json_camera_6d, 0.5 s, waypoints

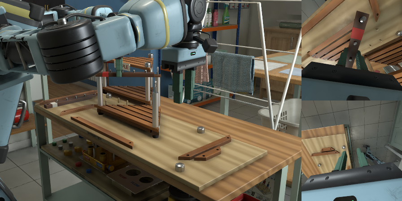R 79 -10 862, 0 96 29, -68 22 -70, 31. L -128 -112 1460, 0 96 29, 4 -29 96, 25. Base. Camera 510, 0 -96 -29
{"right": {"position": [0.079, -0.010, 0.862], "rotation": [0.736, 0.198, -0.647, -0.677, 0.217, -0.704], "gripper": 0.031}, "left": {"position": [-0.128, -0.112, 1.460], "rotation": [-0.999, -0.012, 0.042, 0.043, -0.286, 0.957], "gripper": 0.025}, "base": [0.000, 0.000, 0.000]}

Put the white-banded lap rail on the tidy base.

{"right": {"position": [0.079, -0.010, 0.862], "rotation": [0.736, 0.198, -0.647, -0.677, 0.217, -0.704], "gripper": 0.031}, "left": {"position": [-0.128, -0.129, 1.454], "rotation": [-0.997, -0.019, 0.072, 0.074, -0.285, 0.956], "gripper": 0.035}, "base": [0.000, 0.000, 0.000]}
